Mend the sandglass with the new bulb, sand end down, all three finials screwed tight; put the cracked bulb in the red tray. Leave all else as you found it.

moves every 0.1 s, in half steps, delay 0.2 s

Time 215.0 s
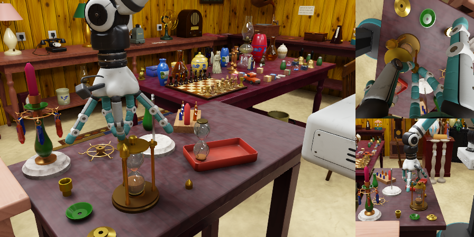C522 R470572401505600495494505600013t500486646i603467638m510511646r492513646l397467637e549452382

Rl507502504
R503502499500500500500
Rm490492494l507502504
R504502500500504500500
R504502500501522498500m491492493l505502503
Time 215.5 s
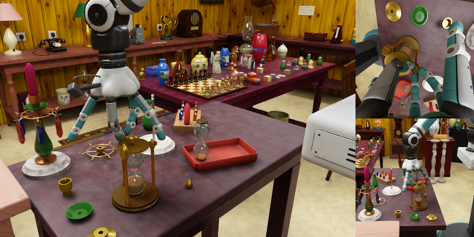C522 R470572401505600495507505600013t500486646i600467640m510511646r492513646l406469642e549452382

R504502500501540498500
R504502500503550499500
R503502499503552497500
R502502501501534498500m489493494r502488494
Rt501512493m487493493
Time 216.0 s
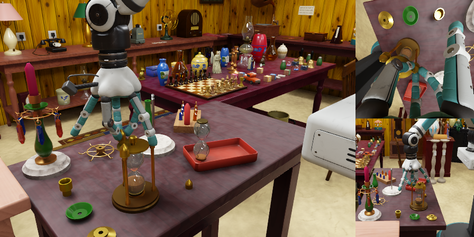C522 R470572401505600495542503591013t500487646i600468640m511510646r494514646l411471645e549452382

hold
hold
R502500501502494501500t500506497m493497497r501493497
R502498501502490501500t500501500m500500501r501500500
R502498501500492500500t500499500m500501500r500501500
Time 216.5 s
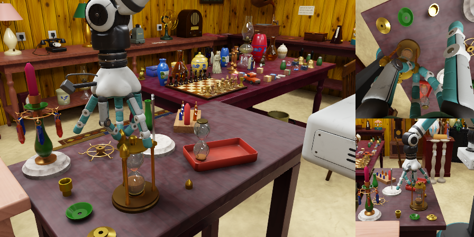C522 R470572401505600495545503589013t500486646i600468640m511510646r494514646l411471645e549452382

Rm500501500r499501500
Rt500499499m500501499
Rt500499499r499501499
Rt500495500i501500499m503504500r497504500l498499499
Rt500492500i506498495m502506500r494504500l488496493
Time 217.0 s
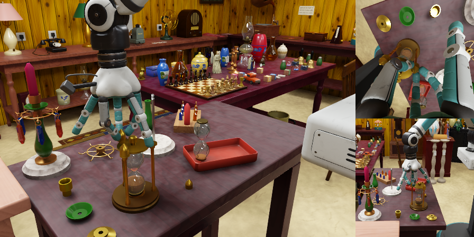C522 R470572401505600495542503591018t500484646i600468640m512512646r493516646l411471645e549452382

Ri507498495r495503501l484495490
R503494499t500497500i509497493m500504500r496501500l484495490
R504476500i508497493r498500501l488496491
R504456500500496500500l492497493
R515448500499482502500l496498496
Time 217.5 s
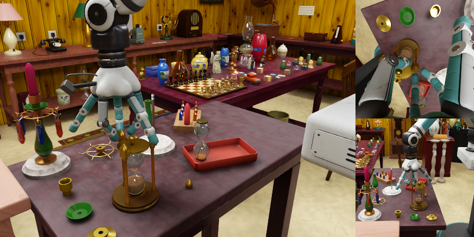C522 R470570401505600495542503591030t500477646i609465633m514518646r487519646l392465634e549451382

R529454500500464504500i503499497
R556464504500442504500
R583480506500426504500l496499496
R599504506501416507500
R600526507502410505500
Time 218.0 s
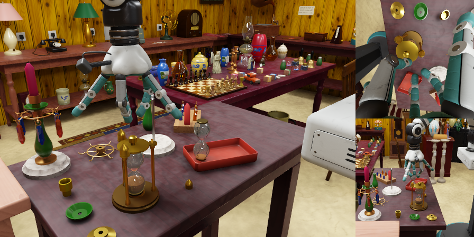C522 R482560402503600497500503600030t500477646i611464631m514518646r487519647l391464632e562441380

R590550506503408503500l498499498
R577568505503414503500
R564582505502444501500
R549592503502476501500l496499496
R534598503
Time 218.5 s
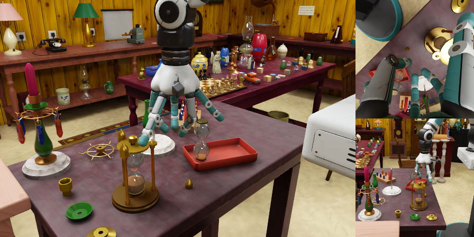C522 R504575404500600500432500573030t500477646i611464631m514518646r487519647l391464633e569437381

R523594502
R513578501l497499498
R507556499
R504528500l497499497
R503506499
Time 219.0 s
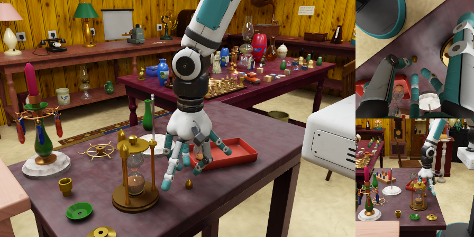C522 R510599405500600500430500571030t500477646i611464631m514518646r487519647l389464631e556447387

hold
hold
R500514500
R501530498
R503532499
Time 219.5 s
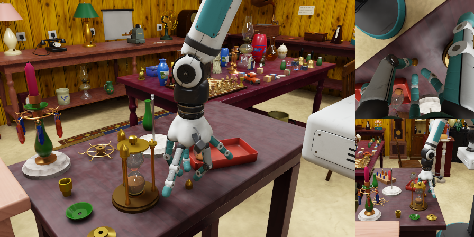C522 R510601404500600500430500571030t500477646i611464631m514518646r487519647l388463629e554448387

R503524499
R503512499
hold
hold
Rm499500501r501498500
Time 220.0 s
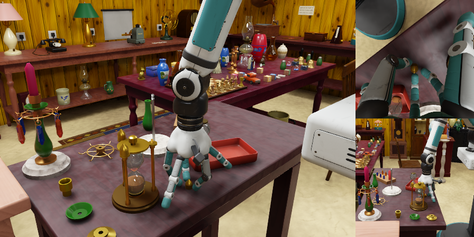C522 R509607404500600500430500571030t500477646i611464631m514518646r487519647l388463629e550452388

Rt500504501m497497501r503495500
Rt500508500m495494500r505492499
Rt500510500m493491499r503495499
Rt500505500m496495500r504495500
Rt500499500m497495500r500499500
Rt500504497i501500499m498496497r503495497l501500501
Rt500511494i498501502m495493494r506492494l505502505
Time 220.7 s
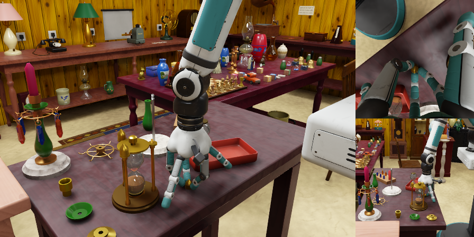C522 R509607404500600500430500571016t500484647i611464631m509512648r491513648l388463629e550452388

Rt500514493i495502504m494493494r507492494l506502505
Ri493502506l506502505
Ri493502505r506491494l506502505
Rt500512493i494502505m494492494l506502505
Ri495502504l506502505
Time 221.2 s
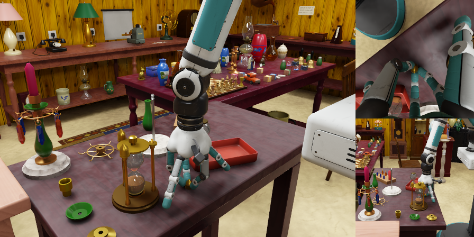C522 R509607404500600500430500571013t500485646i606466636m508511646r492512646l394465635e550452388

R502496501i495502504m493491494r506490494l505502504
R502480501t500513493i498500501
R503460499
R503436499t500513492r506489493
R501418498500496500500
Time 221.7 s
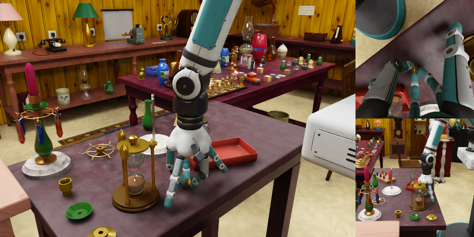C522 R509604404500600500430500571013t500485646i598468641m508511646r492512646l400468640e553449387

R498418499500478500500
R498428499498456499500
R498436499498432499500
R496440498500416500500
R495442497502408501500
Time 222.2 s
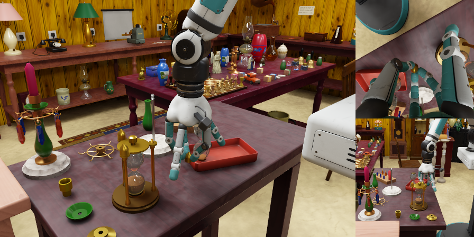C522 R509584404500600500415500552013t500486646i596468643m508511646r492512646l401468640e567439382

R493444497500408500500
R493444497501408498500
R491444496500408500500
R489444495500408500500
R485444493500406500500
